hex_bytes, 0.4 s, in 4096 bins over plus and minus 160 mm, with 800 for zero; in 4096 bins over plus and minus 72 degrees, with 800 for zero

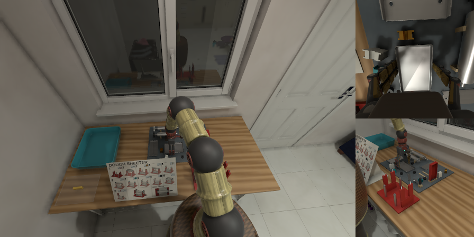R -49 1065 627, -1 100 0, -7 0 100, 105. Base. Camera 1088, 0 74 67, 100 0 0

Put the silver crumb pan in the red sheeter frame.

7FE8007FA80080080081F800800800
